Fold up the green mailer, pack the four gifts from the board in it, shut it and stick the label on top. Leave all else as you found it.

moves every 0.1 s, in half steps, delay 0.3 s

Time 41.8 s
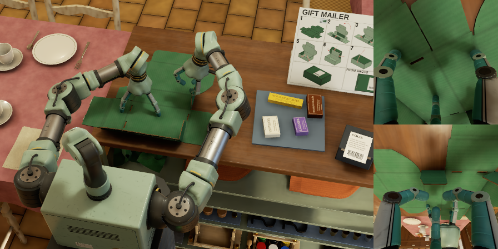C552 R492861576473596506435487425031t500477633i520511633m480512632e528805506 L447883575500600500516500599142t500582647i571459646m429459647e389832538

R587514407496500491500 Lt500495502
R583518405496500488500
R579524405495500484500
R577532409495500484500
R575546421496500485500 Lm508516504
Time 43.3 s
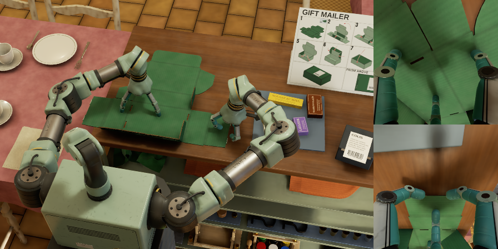C552 R529885541488599502434493425046t500469632i526515632m473516632e562810478 L447884575500600499516501599142t500583646i571459647m430460647e389832538

R473508508501500504500i501501501 Li493505503
R482506506502498513500i500501501
R485502506504498522500t500502501i497500500m503498499 Lm506515504
R485498506502496523500t500505500i494499499m506496498
R485494506500496517500t500506499i493498498m507496497
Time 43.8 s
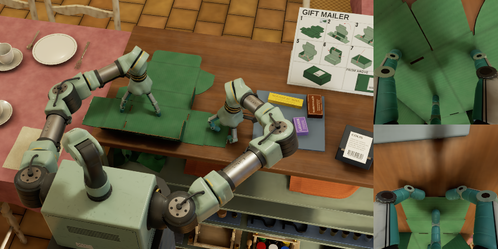C552 R526887542488599503433494426046t500469631i526514631m473516632e562811479 L447883575500600500515500599142t500582647i571459647m430460647e389832538

R483490508i495499499 Li492505502
R480486507t500504499i497501500m501500500
R479478508t500503500i500502501m497502502 Lm505514503
R477474510t500500501i505504502m493504503 Lt500495502
R476470511i505503502 Li492505504
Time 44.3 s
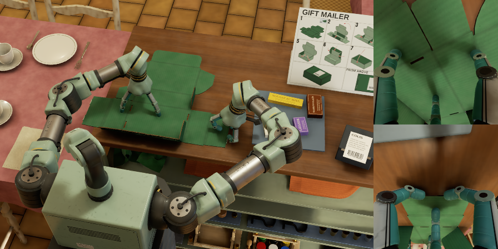C552 R526886542477597505433488426037t500469632i522511630m480512629e564813476 L447883575500600500515500599142t500582647i571459646m430459647e388833538

R474468512i505503502
R470464513i504503502e488476511 Lm505514503
R464462515t500502500i504503502e485472514 Li491504504
R458462517t500503500i504503502
R450466517i505503503 Lm504514504
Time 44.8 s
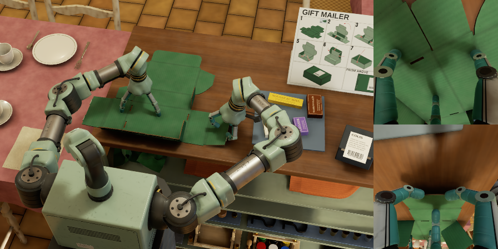C552 R525880541477597505433488427045t500467633i525514631m473516632e564810476 L447884575500600500515500599142t500582647i571460646m430459647e389832538

hold
R480504510t500502502i505502504
R512520503t500500501i500499500 Lt500495501
R530530497t500499500i498499499 Lm505513503
R534534495 Lt500496501
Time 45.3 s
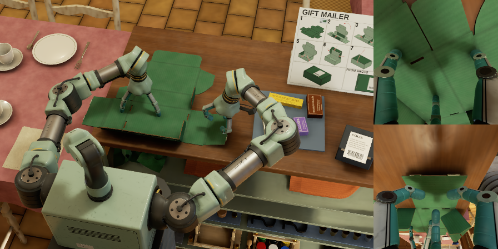C552 R517873544477597505434488425047t500470632i529517634m473516632e561806479 L447883575500600500516500599142t500582647i571459647m429460647e389832538

R536530495i498499499 Li493505503
R538524497 Li493505503
R542520496
R536528495 Li493505503
R523544498 Lt500495502m505513503
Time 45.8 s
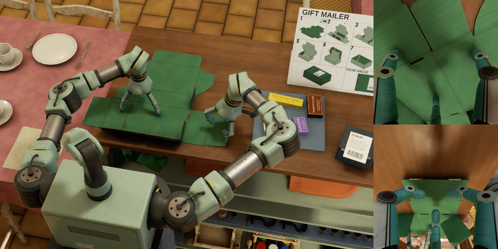C552 R523879542476597505435488425047t500469633i527516633m473516632e563809476 L447884575500600499516501599142t500582646i570459647m429459647e389832538

R506548501
R486536505 Li493505503
R473516510 Lt500495503
R463506510 Lt500494503m505512504
R461490512 Li493505503
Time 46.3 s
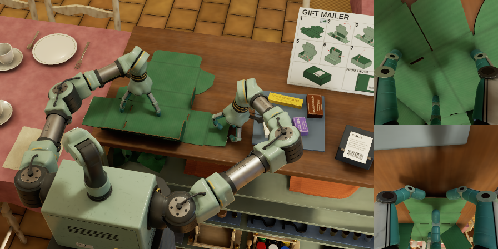C552 R528886541476597505435488425046t500469633i527516633m473516632e565813475 L447884575500600500516501599142t500582646i571459647m429459646e389832538

R454460512501498504500
R445430517500496507500i499503501
R434406522503494510500
R422404523t500499502i498504501
R416412525499494506500t500498503i497504501 Lm503512503
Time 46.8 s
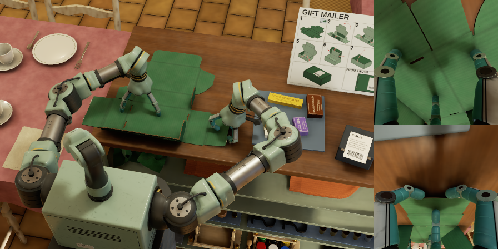C552 R525883541476597505433488427047t500469631i530511632m473516632e564811476 L448883575500600500515500599142t500582647i571459647m430459647e388833538

R418420521i498502500
R417422520499498498500t500500501i499501500
R410436520e445452547 Lt500495502m504512503
R400452523498500497500 Li493506503
R394470525498500497500t500501500
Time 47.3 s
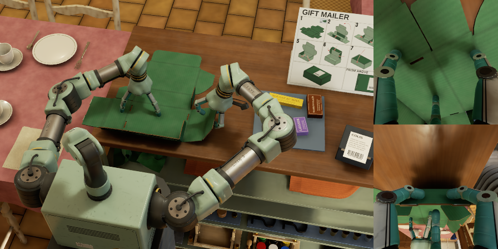C552 R509864546472596506435486425048t500468633i527516633m473516632e558802482 L447883575500600500516500599142t500582647i571458647m429459647e389832538

R389488526
Lt500496502
R489502506t500501499 Li493506503
R552504493i500499500
R589508485500500503500 Lt500496501
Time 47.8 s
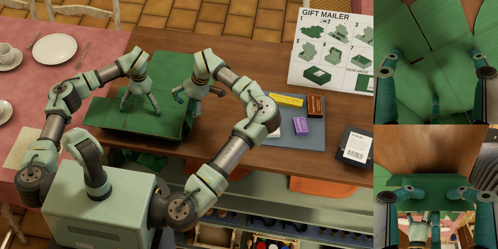C552 R488856550475597505435487425047t500468634i527516633m473516632e545796493 L447883575500600500516500599142t500582647i571459647m429459647e389832538

R597518482501500504500 Lm504511502
R595530483
R591526484 Li493506503
R589504488
R572472496498500494500
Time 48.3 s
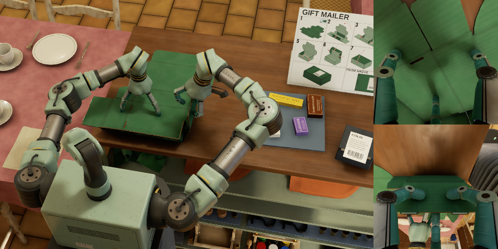C552 R498858547474596505435487425046t500469633i527516633m473516632e553799485 L447884575500600500516500599142t500582646i571459646m429460646e389832538

R544442505497500490500 Lm504511504
R516438511498500487500
R501456512497500490500
hold
Lm504510503
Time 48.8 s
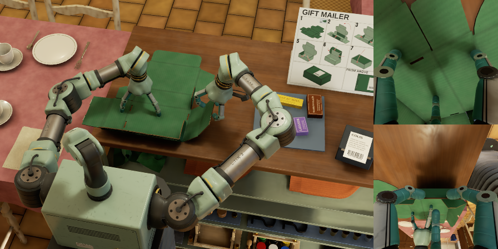C552 R513856545475597505435488425046t500469633i527515633m473516632e558798480 L447884575500600500516500599142t500582646i571459646m429459646e389832538

hold
Li493507504
Rt500497502i504503504m496502505 L499548496
Rt500493509i508505512m492505512 L493518498m503510503
Rt500480513i517510512m483510512 L487484500
Rt500476511i517510508m483510508 L483448500
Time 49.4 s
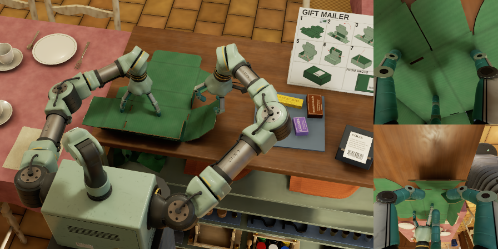C552 R513850546480598504434490425047t500469633i527516633m473516633e555793481 L447884575500600500516500599142t500582646i571459647m429459647e389832538

R494498499499502498500t500482505i514508503m486508503 L477414500t500495502m504507503
R465492504498512491500 L472390489t500500501i503497498m502499500
R434488515495524484500 L465392474501502502500t500503499i506495497m499493498
R408488527493536478500 L457420453498506501500i506495497m497492497
R398494537491540474500 L448454431496510501500m497494498
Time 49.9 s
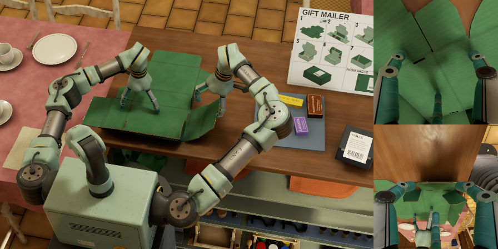C552 R514851548480598504434489426096t500443647i548528646m452528646e555793481 L445876576496600498516502599136t500578648i565465650m431468650e387823539

R392508539490544477500e384478582 L443482415494512499500t500501499
R386522538493544480500 L443494405494514499500
R382542533496542488500 L444498402494514499500i500499500e427520493
R384560529498538494500 L444500399494514499500e430524490
R404580522499530498500 L445500401494512499500e437526490
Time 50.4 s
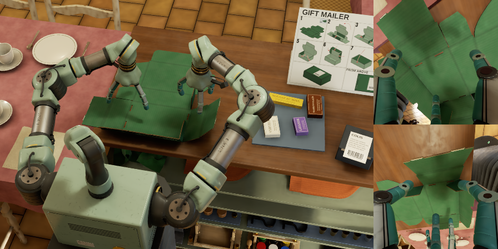C552 R496851554496600501416497445100t500442647i550529647m450529646e535787496 L436863564496600498521503598142t500581647i571460647m429459647e373818538

R428592517500524500500 L445500401494512502500
R458600507 L447500403494512502500
R480602500 L447500400494514502500
R495594496 L447500400494514499500
R500582497 L447498400494514499500
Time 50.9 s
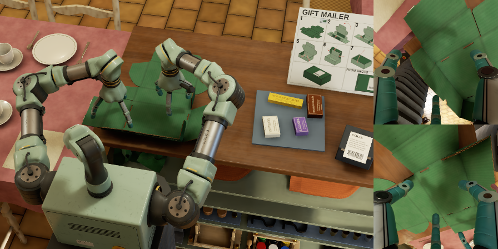C552 R476863560500600499406500466100t500442647i550529647m450529646e521793506 L425863546496600495529505595142t500582646i571459647m429459647e361821536

R500566497 L447500403494512499500
R500552497 L447500403493512500500
R500542497 L445500401494512502500e466526485
R502548496m500500501 L449500406494512502500
R500550497i499501501 L463502435496510501500
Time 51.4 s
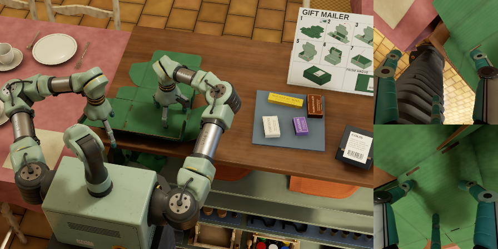C552 R474883560500600500405500468101t500442647i551529646m450529646e520806510 L413864524496600493539509592142t500582646i571459647m429459647e348825532

R499550498i498501502
hold
Rt500502501i497502503 L502500503
Rm499501502
Rt500503501i496503503
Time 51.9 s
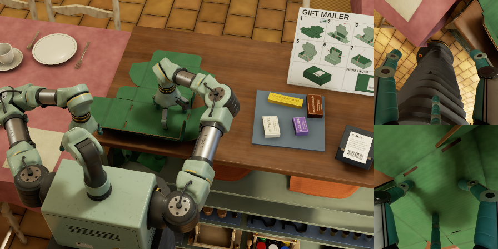C552 R473883560499600500405500469101t500440646i552527645m450528646e519807510 L405864509495599491545511588142t500582646i571459647m429459647e344829530

hold
Ri495504503m498502502
hold
Rt500504501m498502502
Ri494505503 L502498506
R498550497m497502502
Rt500504501
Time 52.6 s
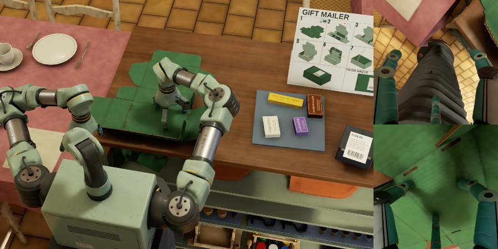C552 R473883560499600500405499469101t500441646i552528646m451529646e519807510 L405864509494599490545511588142t500582646i571459647m429459647e344829530

Ri494505503
Ri493505503
hold
Ri493506502m496502501
Rt500504501 L500516510504500499500
Ri492506501 L502546523513500498500
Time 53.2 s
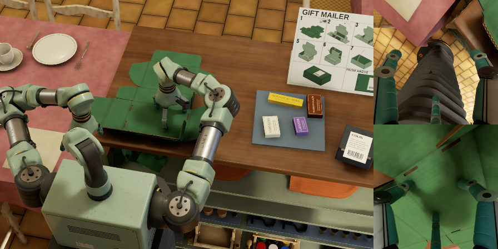C552 R473883560499600500405499469101t500441647i552528647m451529647e519807510 L405864510494599490545511588142t500582646i571459647m429459647e344829530

Rt500505500 L504576535519500496500
Ri492507501m496502501 L506592541524500495500
L507578545522500496500
Rm495502501 L508546554518502497500
L507512562512506499500
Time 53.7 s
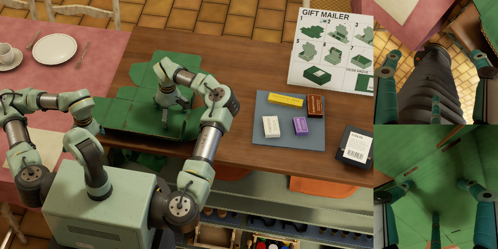C552 R473883560499600500405499469101t500442647i552528646m450529647e519807510 L406874514496600499546503589142t500582646i571459647m429459647e342833529

Ri491507502 L503488568506514501500
Rt500505501 L502476569502522503500
L505474569499528506500
L508478567499536506500
L509484558495542506500t500502500
